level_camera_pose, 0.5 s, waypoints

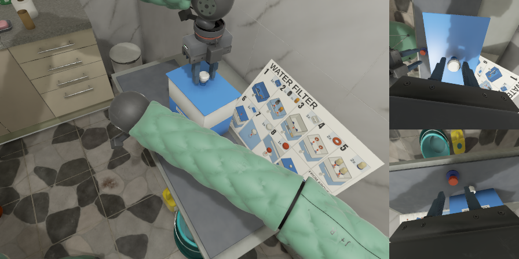R -47 583 351, 30 93 21, -59 1 81, 46. L 49 444 485, 0 100 0, 89 0 45, 39. Camera 664, 4 82 57, 100 -5 0
R488646338530593521441501581046 L512611371500600500589500545039

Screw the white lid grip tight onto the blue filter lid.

L512611371500600499594500534000
